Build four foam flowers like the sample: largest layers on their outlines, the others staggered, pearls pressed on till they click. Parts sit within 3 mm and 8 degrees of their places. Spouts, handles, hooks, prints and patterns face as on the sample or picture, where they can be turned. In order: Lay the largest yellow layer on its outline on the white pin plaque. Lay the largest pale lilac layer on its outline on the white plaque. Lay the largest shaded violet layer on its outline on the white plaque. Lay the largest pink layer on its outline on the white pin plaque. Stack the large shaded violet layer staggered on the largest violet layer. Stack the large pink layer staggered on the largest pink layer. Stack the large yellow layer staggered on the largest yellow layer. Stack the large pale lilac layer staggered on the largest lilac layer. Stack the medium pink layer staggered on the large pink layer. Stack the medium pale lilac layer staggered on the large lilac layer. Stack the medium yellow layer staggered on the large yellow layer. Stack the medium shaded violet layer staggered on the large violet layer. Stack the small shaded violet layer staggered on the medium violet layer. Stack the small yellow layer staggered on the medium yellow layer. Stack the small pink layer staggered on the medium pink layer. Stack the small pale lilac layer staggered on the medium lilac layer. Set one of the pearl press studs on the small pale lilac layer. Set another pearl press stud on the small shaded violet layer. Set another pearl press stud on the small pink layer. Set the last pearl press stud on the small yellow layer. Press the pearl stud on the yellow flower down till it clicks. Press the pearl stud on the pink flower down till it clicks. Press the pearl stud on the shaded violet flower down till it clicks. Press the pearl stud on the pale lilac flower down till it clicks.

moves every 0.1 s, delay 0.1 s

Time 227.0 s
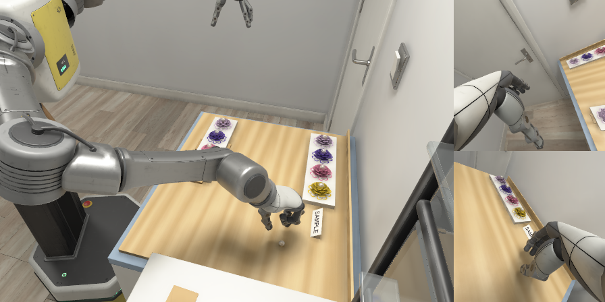C540 R531661371500600501594500535029t515528634i526574635m507573636r489544571e426581339 L502594536500600500400500491104t509510633i525388635m506387635r489387631e428569606

R505516490
R500510497
R499503500
hold
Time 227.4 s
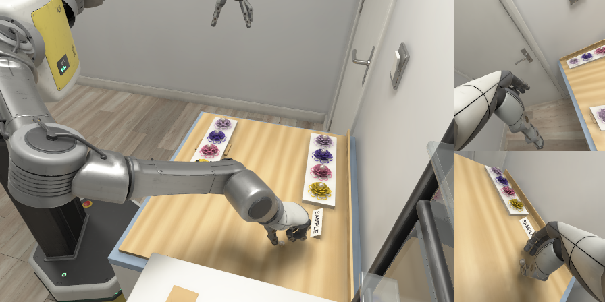C540 R534666366500600501594499535029t515528634i526574635m507573636r489544571e428585341 L502594536500600500400500491104t509510633i525388635m506387635r489387631e428568606

R499499501499500500500
hold
hold
hold
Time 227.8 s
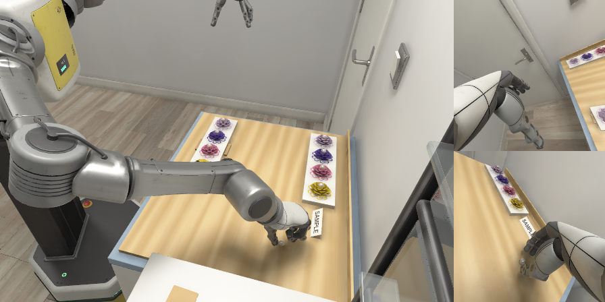C540 R534667366500600500594500535029t515528634i526574635m507573636r489544571e429585341 L502594536500600500400500491104t509510633i525388635m506387635r489387631e428568606

hold
R498498501
R498497502
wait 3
R499503501
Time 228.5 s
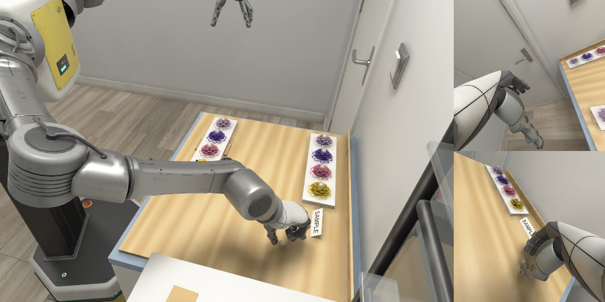C540 R533666366500600500594500535029t515528634i526574635m507573636r489544571e428585341 L502594536500600500400500491104t509510633i525388635m506387635r489387631e428568606

R499506501
R499509501
R499508500t501503500i500498500m500497500
R498506501t501507500i500495500m500494500
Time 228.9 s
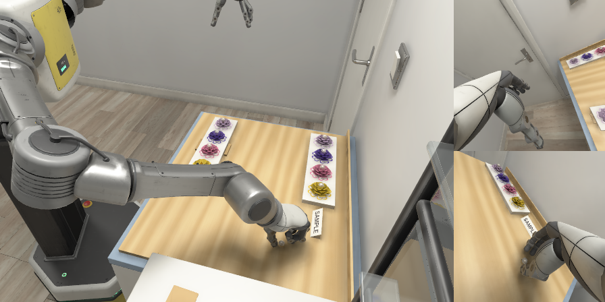C540 R534669366500600500594500535029t515528634i526574635m507573636r489544571e429586341 L502594536500600500400500491104t509510633i525388635m506387635r489387631e428568606

R499502501i500495500
R499501501t501505500i500495500m500494500
Rt501505500i500495500m500494500
Rt501505500i500495500m500494500
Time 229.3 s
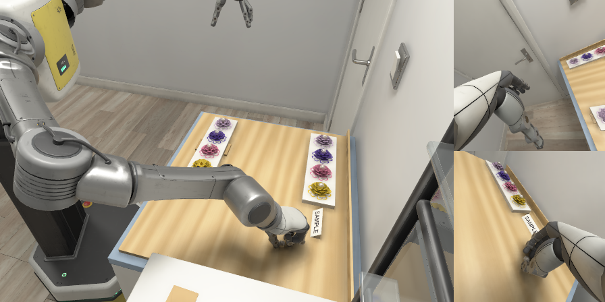C540 R534671366500600500594500535015t516535634i526567636m507566636r489544571e429588342 L502594536500600500400500491104t509510633i525388635m506387635r489387631e428568606

Rt501505500i500494500m500494500
Rt500500499i500494500m500499499
Ri499494500
Rt501506498i499499499m500496498r500500499
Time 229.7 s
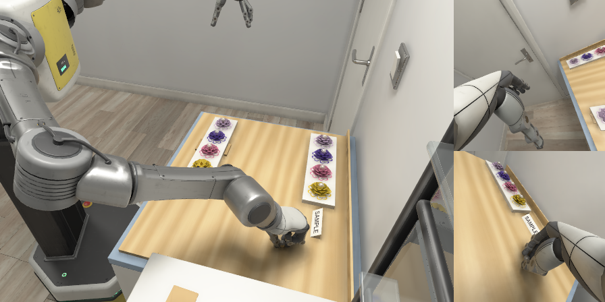C540 R534671366500600500594500535009t516537634i526561636m507562635r489544571e429588342 L502594536500600500400500491104t509510633i525388635m506387635r489387631e428568606

Ri499500499r500500498
R498497501r500500497
R498489502r500500497
R497479504i500498499
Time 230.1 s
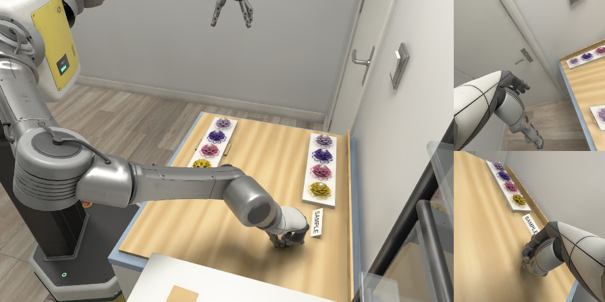C540 R533670366500600500594500535007t517538634i526562636m507561636r489544568e429587341 L502594536500600500400500491104t509510633i525388635m506387635r489387631e428569606

R491472511r500501498
R483471520
R476478529
R472487534
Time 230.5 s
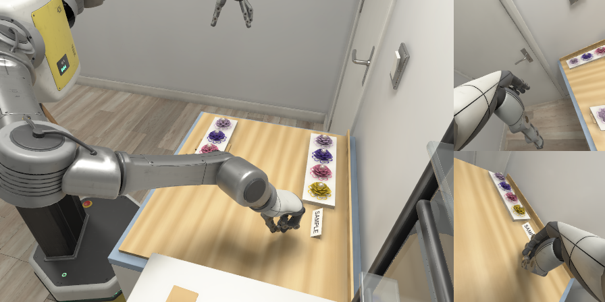C540 R529660372501600500594499534007t517538634i526562635m507561636r489545566e426582338 L502594536500600500400500491104t509510633i525388635m506387635r489387631e428568606

R469494538
R466498541e491502495
R464499544e492506496
R462500546e495508498
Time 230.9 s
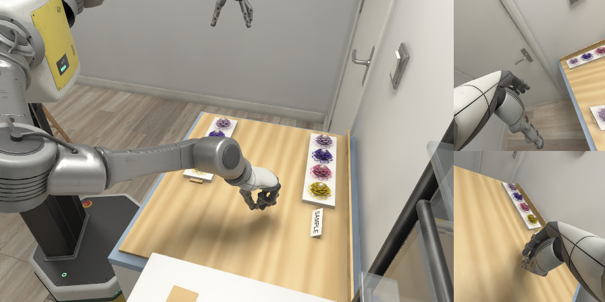C540 R515658390501600500594499534007t517538634i526562635m507561636r489545566e419582334 L502594536500600500400500491104t509510633i525388635m506387635r489387631e428568606

R462500547
R463499547
R462500547
R463500546
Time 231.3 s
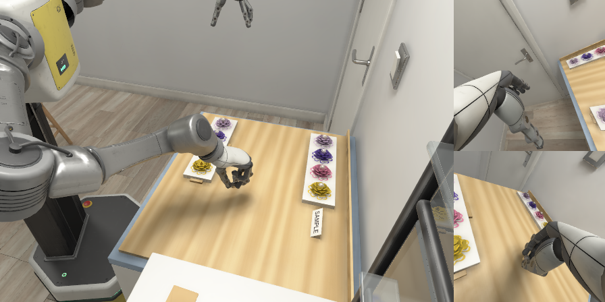C540 R501658406501600500594499534007t517538634i526562635m507561636r489545566e418585334 L502594537500600500400500491104t509510633i525388635m506387635r489387631e428568606

R464499544
R466500541
R469500538e512519511
R472500534e513518512
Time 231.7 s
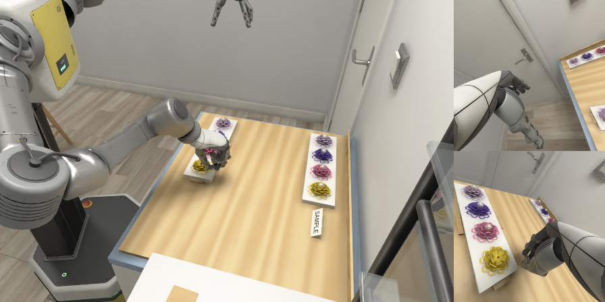C540 R487658424501600500594499534007t517538634i526562635m507561636r489545566e420593337 L502594537500600500400500491104t509510633i525388635m506387635r489387631e428568606

R479501526e511515511
R485503518
R492503509
hold
